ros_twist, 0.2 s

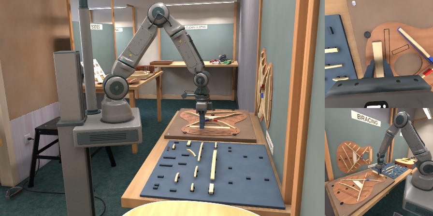R 462 -60 56, 0 1 -100, 32 95 1, 23. Base. Camera 134 -1399 482, 10 97 -24, 99 -11 -3

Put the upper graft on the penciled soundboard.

twist: {linear: {x: 0.000, y: 0.000, z: -0.054}, angular: {x: 0.00, y: 0.00, z: 0.00}}
gripper: {position: 0.018}
cmd_vel: {linear: {x: 0.000, y: 0.000}, angular: {z: 0.00}}
